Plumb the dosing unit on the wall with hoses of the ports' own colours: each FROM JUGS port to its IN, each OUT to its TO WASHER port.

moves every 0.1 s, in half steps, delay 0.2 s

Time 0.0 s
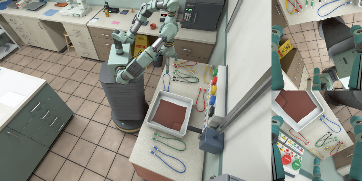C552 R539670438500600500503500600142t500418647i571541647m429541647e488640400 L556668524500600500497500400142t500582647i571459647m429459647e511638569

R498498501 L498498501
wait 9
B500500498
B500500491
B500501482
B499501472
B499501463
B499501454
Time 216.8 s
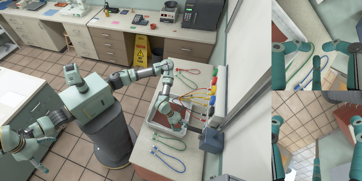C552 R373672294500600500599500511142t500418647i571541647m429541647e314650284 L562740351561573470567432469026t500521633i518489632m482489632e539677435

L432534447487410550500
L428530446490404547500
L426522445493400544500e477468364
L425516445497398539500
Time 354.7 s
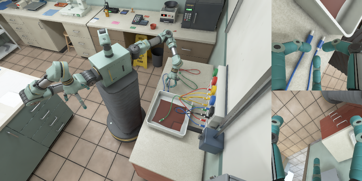C552 R401672375500600500600500507142t500418647i571541647m429541647e342650367 L555768462467582454445444438026t500521633i518489633m482489632e556690551

L498506501500498500500
hold
hold
L499496502500500500500
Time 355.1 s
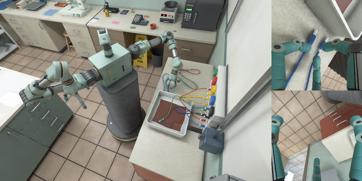C552 R401672375500600500600500507142t500418647i571541647m429541647e342650367 L555772462465582454451443434026t500521633i518489633m482489632e557691549

hold
L499496502
hold
L498500501t500499500i500501500
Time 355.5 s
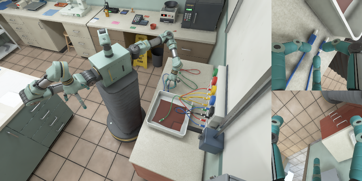C552 R401672375500600500600500507142t500418647i571541647m429541647e342650367 L555772463466582454451443434026t500521633i518489633m482489632e557691550

L499504502t500497498i496503498m503502498
L499508502500498500500t500497500i497502500m502502500
L501510502t500498499i498501499m502501499
L501512502t500496498i495503497m505503497
L501512502t500500499i499501500m501500500
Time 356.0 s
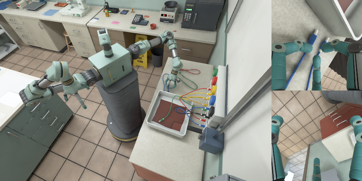C552 R401672375500600500600500507142t500418647i571541647m429541647e342650367 L555773463466582454451443434021t500519632i515491632m483490631e557692549

L502512501500498500500t500498499i496502498m504502499
L500512500t500501502i501499502m499499502
L499512502t500497500i497502499m503502499
L499512502t500501502i503499502m498499502
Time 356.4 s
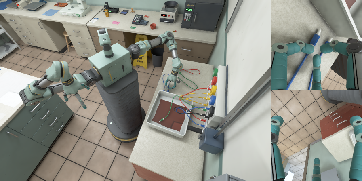C552 R401672375500600500600500507142t500418647i571541647m429541647e342650367 L556775463466582454452443434016t500517631i513493631m486492631e557692549

L499512502t500501501
L499512502i503498502m498499502
L498512501
L498512501
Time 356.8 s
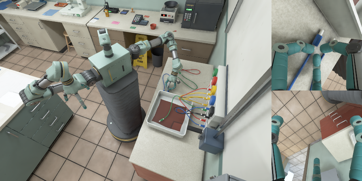C552 R401672375500600500600500507142t500418647i571541647m429541647e342650367 L556778463466582454452443434016t500516632i513493632m486492632e558693548

L498512501
L498512501
L499510502500484500500
L498496501500500500500
